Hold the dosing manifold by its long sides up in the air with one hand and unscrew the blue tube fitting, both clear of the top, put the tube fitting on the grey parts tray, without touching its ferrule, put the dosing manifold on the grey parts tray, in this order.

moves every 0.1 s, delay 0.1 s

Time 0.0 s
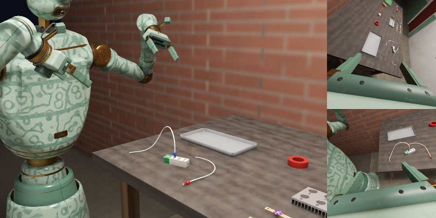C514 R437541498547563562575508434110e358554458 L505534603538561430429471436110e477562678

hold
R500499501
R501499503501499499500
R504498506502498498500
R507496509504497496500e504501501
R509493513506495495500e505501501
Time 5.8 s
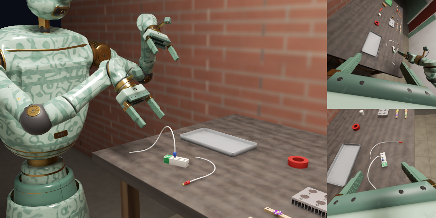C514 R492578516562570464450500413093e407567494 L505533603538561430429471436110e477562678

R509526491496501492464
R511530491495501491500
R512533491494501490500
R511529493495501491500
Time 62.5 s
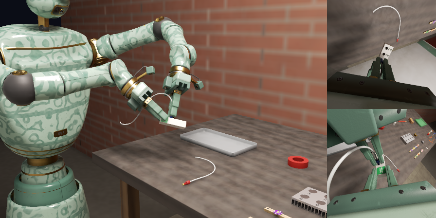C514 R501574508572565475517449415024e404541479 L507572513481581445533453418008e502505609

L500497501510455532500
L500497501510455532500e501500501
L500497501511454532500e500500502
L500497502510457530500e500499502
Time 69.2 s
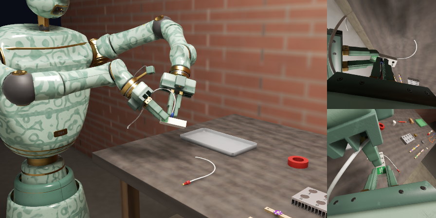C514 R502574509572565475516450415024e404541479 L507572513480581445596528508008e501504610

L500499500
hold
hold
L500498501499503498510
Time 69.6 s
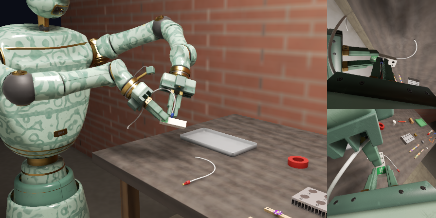C514 R502574508572565475516450415024e404541479 L507572513480581445596528508008e501504609

L500497501495519487508
L500497501491536475500
L499498501489544469500
L499499501489545468500e504511505
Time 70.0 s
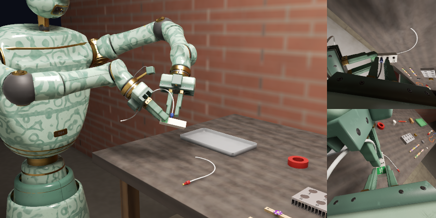C514 R502575508572565475516450415024e404541479 L507571513480581445596504472016e502506610

L499500500489545468500
L499500500489546468500
L500500500489545468500
L500500500489545468500
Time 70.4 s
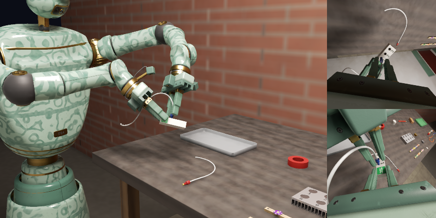C514 R501575508572565475517449415024e404541479 L507571513480581445549459423016e504510612

L499500500489545468500e503511502
L499500500489546468500
L499500500489546468500
L499500500489546467500
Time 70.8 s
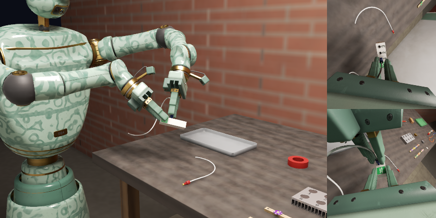C514 R502575508572565475517449415024e404541479 L507572513480581445471441424016e505514613

L499500500489546468500
L499500500489546468500
L500500500488546468500e500500500
L499500500488546468500
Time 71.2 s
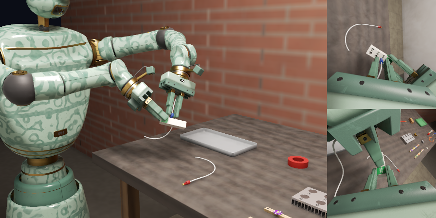C514 R502575508572565475517449415024e404541479 L507572513480581445411462476016e505515613

L499499500489545468500
L499500500490542470500
L500500500493528481500
hold
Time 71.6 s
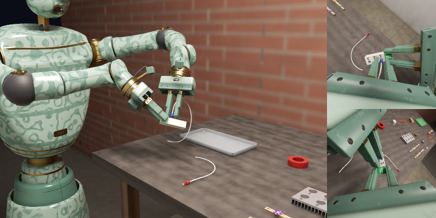C514 R502575508572565475517449415024e404541479 L506572512480581445408503538016e505515613

hold
L499499500500500500483
hold
hold
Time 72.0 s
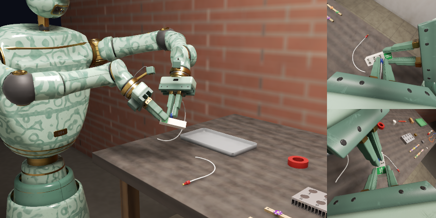C514 R502575508572565475516449415024e404541479 L507572512480581445410506542009e505516613

hold
L499499501501496502500
L499499501505481513500
L500499500509465524500
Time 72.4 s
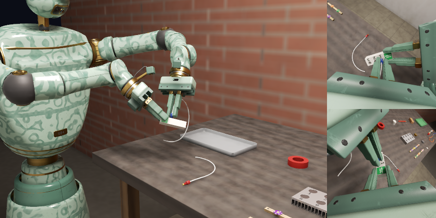C514 R501575508572565475517449415024e404541479 L507572512480581445407502537008e505516613

L500499500510457530500
L499499500511454532500
L499499501511454532500
L499499501511455532500e498493499
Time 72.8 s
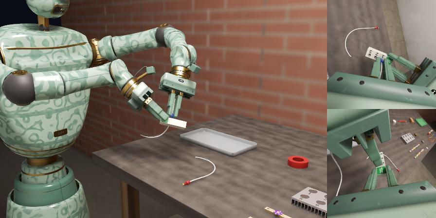C514 R502575508571565475517449415024e404541479 L507572512480581445412461474008e504512612

L499499500511454532500
L499499500511454532500
L499499501511454533500e498493497
L499498501511455533500
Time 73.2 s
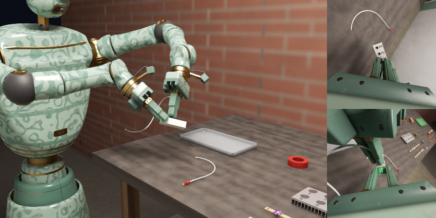C514 R501575508571565475517449415024e404541479 L507572512481581445463442428008e503508611

L500498501511454532500
L500497501511454532500e498493498
L499497501510455532500e499497500
L500498501510455532500e500499501
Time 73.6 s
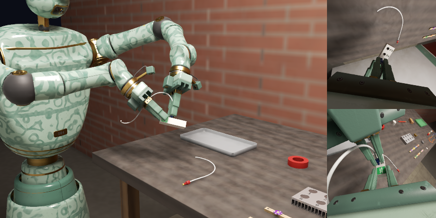C514 R501574508572565475517449415024e404541479 L507572513480581445552461424008e502505610

L500497501511455532500e500499501
L500497501511454532500e500500502
L500498501511454532500e500499500
L499499502510457530500e500499502
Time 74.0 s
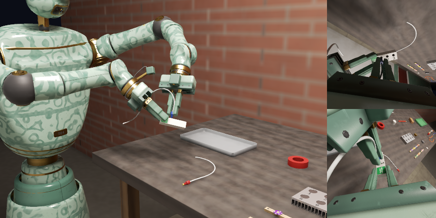C514 R501575508572565475517449415024e404541479 L507571513480581445596505473008e502504610

L499498501507472519500
L499500501503490507500
hold
hold
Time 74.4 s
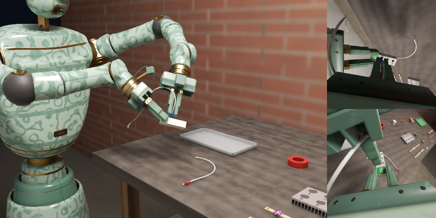C514 R501575508572565475517449415024e404541479 L507571513480581445596528507008e501504610

hold
hold
L499499500
L499498501
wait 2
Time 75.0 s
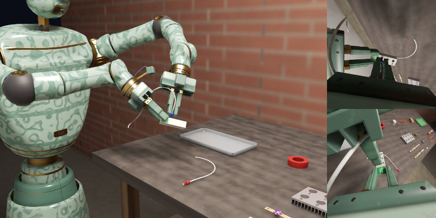C514 R502575508572565475517449415024e404541479 L507571513480581445596528507008e501504610

hold
Re502503498 L500495503
L501491506499503498500
L502492506496518488500
L500494503492534476500
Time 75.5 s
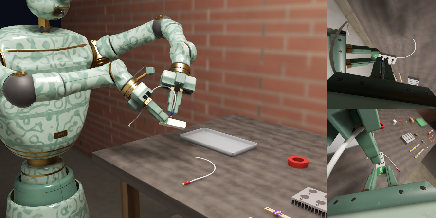C514 R501575508572565475517450415024e404542478 L507570514480581445596527506008e502504612

L499498502490542470500
L499499501489544469500
L501499501489544470500e505512505
L500498501490544470500
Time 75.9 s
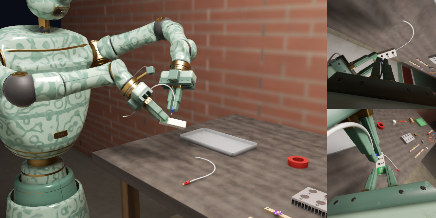C514 R501575508572565475517449415024e404542478 L507568515480581445590493458008e503506614

L500498501490543469500
L501496503490541471500
L506493511493526481500
Re500500501 L514491520496509491500e502503522
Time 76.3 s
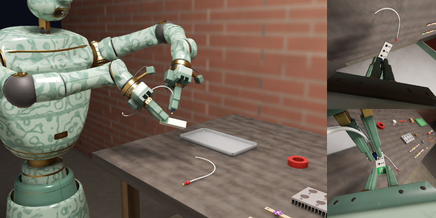C514 R501574508572565475517449415024e405542478 L508567516480581445528451418008e504509616

L525496530497501494500e502506531
L533504537497500492500e501508537
L538511540496499491500e500507536
L539513539496499491500e498507533
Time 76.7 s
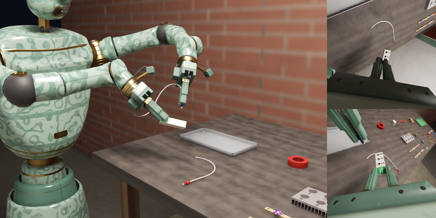C514 R501574508572565475517449415024e404542478 L516565525485580442515444418008e505511628

L539513538496499491500e497508531
L539513539496498491500e496508529
L540513539496498490500
L538514538496499490500
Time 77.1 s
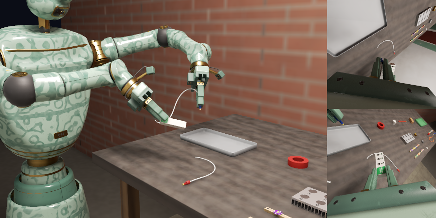C514 R501575508572565475517449415024e404542478 L534572543497577437508437423008e504515641

L533521531496502489500e497510516
L526527523496505488500e499510508
L517530512496507488500e501509501
L507530504497508489500e503513497
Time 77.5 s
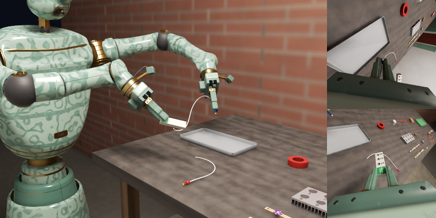C514 R502575508572565475517449415024e404542478 L548581556506573432495432427008e503520648

L502524498498508490500e503511495
L500519498498507491500e502507496
L499513499499506493500
L499509499500506493500
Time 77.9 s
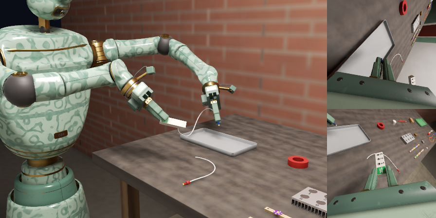C514 R502575508572565475517449415024e404542478 L551591557508569428479431431008e504524647

L500506499500505494500
L500505500500505494500e501503498
L499505500500506494500e501500497
L499503500501506493500
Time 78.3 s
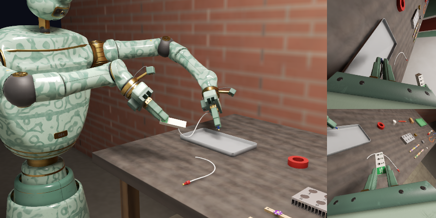C514 R502575508572565475517449415024e404542478 L551595556509568427467433434008e504526646

L499503500501505494500
L499503500500505494500
L500504501500505494500
L500504501501505494500e500500499
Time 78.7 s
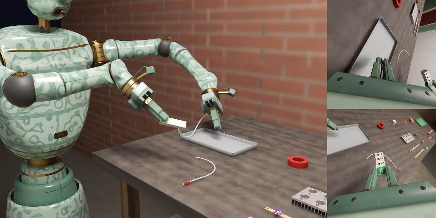C514 R501575508572565475517449415024e404542478 L550597556509568427454437437008e504526646

L499503500501506494500e501499497
L499503500500506494500
L499504501500505494500
L500504501501505494500e500501499
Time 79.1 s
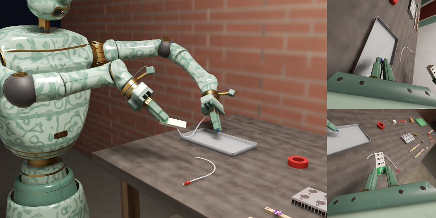C514 R501575508572565475517449415024e404542478 L550599556508567427444442441008e504527645

L499503500501505494500e501498496
L499503499500505494500
L500503500500506493500
L500504501501506494500
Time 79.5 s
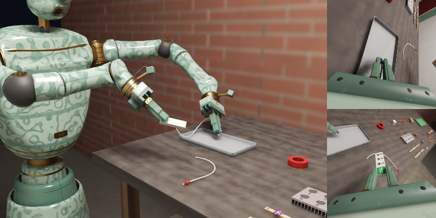C514 R501574508572565475516449415024e404542478 L550600556509567426435448445008e505528644

L500503501501505494500
L499503500501505494500
L499503500500505494500
L499504500500505494500
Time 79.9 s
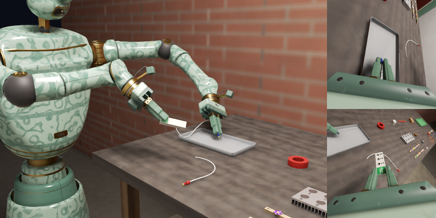C514 R502575508572565475517449415024e404542478 L551602557509567426427454450008e505529644

L499503500501505494500
L499502500501505495500
hold
L500500500500501499500
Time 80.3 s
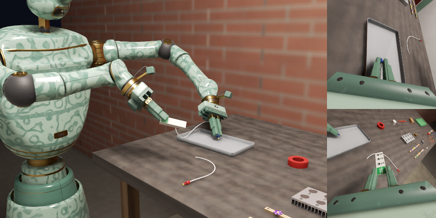C514 R502575508572565475517449415024e404542478 L550604556508567426419462456008e505529643

hold
hold
L500498501501505494511e501497498
L499496501501510488532
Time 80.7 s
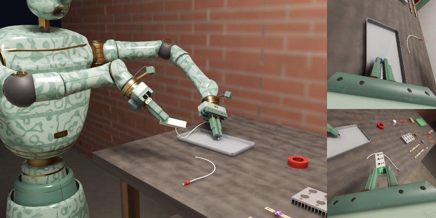C514 R502575508572565475517449415024e404542478 L550604556508567426418462457008e505528643

L498494499501512486500e500493499
L497494498502512486516
L498492497502512487500
L498493498502510489514e500493498
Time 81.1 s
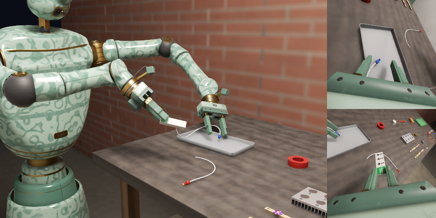C514 R502575508572565475517449415024e404542478 L550602556509567426408477468053e505526642

L498493498501505494500
L498491499500502498500
L499483500
L499474502
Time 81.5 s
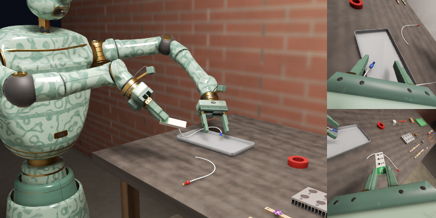C514 R502575508572565475517449415024e404542478 L549599555509567426403490479070e505523642

L494468505501500500500
L488465510502501500500
L480465517504501499500
L473467523505502499500
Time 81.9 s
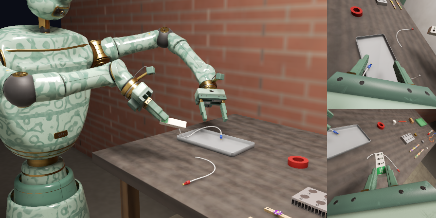C514 R502575508572565475517449415024e404542478 L547587557508568427403490480070e502514646

L469469525505502499500
L469472524505502500500
L476478519505502500500
L483485513504501500500
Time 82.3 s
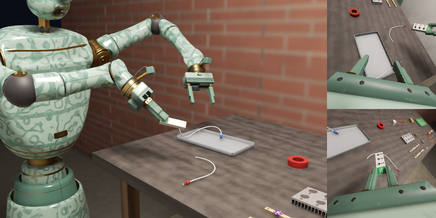C514 R501575508572565475517449415024e404542478 L535574567508572431402493481070e493500656

L491492507
hold
hold
hold
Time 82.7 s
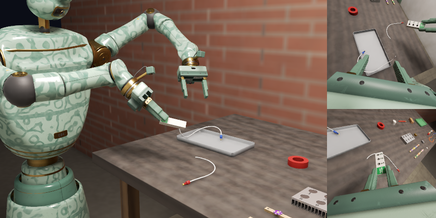C514 R501575508572565475517449415024e404542478 L531570571508574433402494481070e489495659

R497499502499497497500 L496498496500505497500
R495499503499493494500 L493497491499509493500
R494500503499491492500 L490496486499512491500
R493499502499490491500 L489495484499514489497
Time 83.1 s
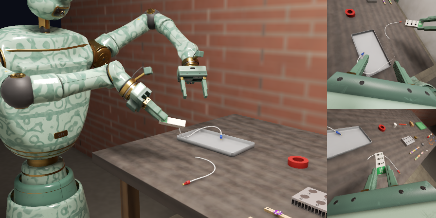C514 R501575509575562478518448417024e402543476 L530569569507573432401498488070e489495659

R493499503499489490500 L488494484498515488500
R492500504499489490500 L487494484498515488500
R492499504499489491500 L488494483498515488500
R492499504499490491500 L488494483498515489500
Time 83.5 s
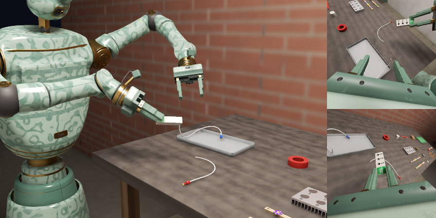C514 R498575511586551489524444421024e394548471 L525567562504571430402515509067e491497658

R492500504499490491500 L487495484498516489500
R492500504499489490500 L487495484498516488500
R492499504499489490500 L487494484498515488500
R492499504499490491500 L488494484498515488497
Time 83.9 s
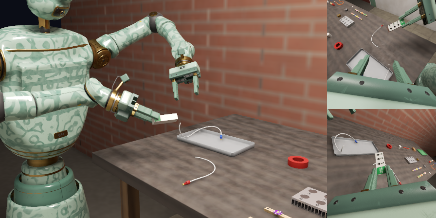C514 R495575512592539502528439426024e386552467 L520565555500569427410532530067e493499656

R493499503499491493500 L488495484498515488500
R495500502499493494500 L488495484499515489500
R497499502 L487494484499515489500
L488495484498515488500
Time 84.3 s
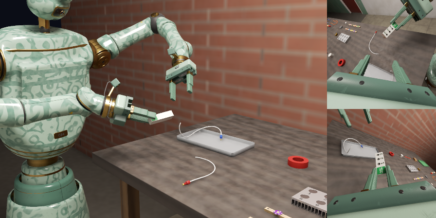C514 R492575514595529514530434431024e380555465 L515563548495567426426547548064e495500652

L487495484498515488500
L487495484498515488500
L487496482498516488500
L487499481498515489495
